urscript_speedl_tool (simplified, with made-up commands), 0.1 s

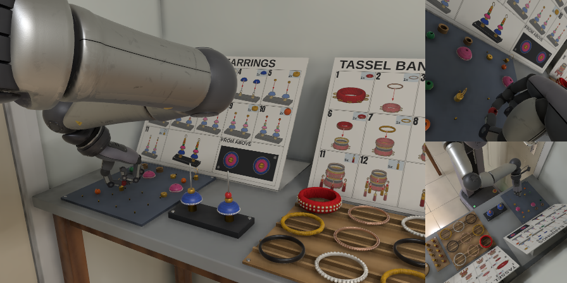R -190 311 723, -6 99 13, 91 0 42, 2, tips 15 28 90, 15 47 91, 6 37 56, -8 35 50. Base. Camera 1143, -1 29 96, 100 3 0

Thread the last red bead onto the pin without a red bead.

speedl(in_tool([-0.137, 0.089, -0.117, 0.12, 0.02, -0.63]), a=5)
rq_move(255)
set_thumb([0.000, 0.000, 0.000])
set_index([0.000, 0.000, 0.000])
set_middle([0.000, 0.000, 0.000])
set_ring([0.000, 0.000, 0.000])
set_base([0.000, 0.000, 0.00])
